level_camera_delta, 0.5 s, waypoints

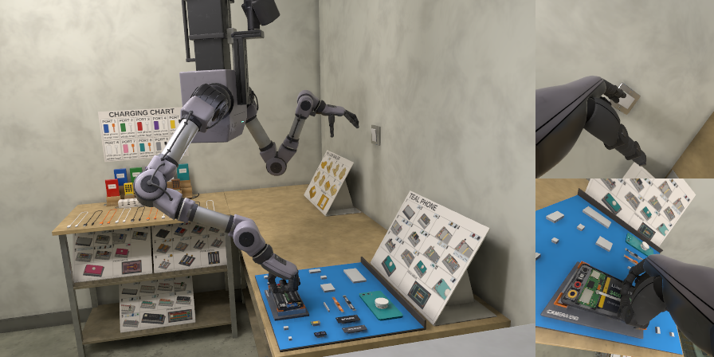R 23 618 1157, 0 100 0, 100 0 -3, 0, tips 15 38 108, 21 52 110, 5 43 72, -11 40 64, -27 38 58. L 333 221 1894, 38 91 18, -92 35 17, 96, tips 15 12 123, 26 -105 124, 5 -106 125, -16 -106 122, -40 -102 103. Base. Camera 665, -1 22 98, 100 5 0

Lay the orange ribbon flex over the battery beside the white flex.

R620486481500497500505t501494500i501508500m500500502r500500502l500499501 L501500500t500500500i500500500m500500500 B500500500
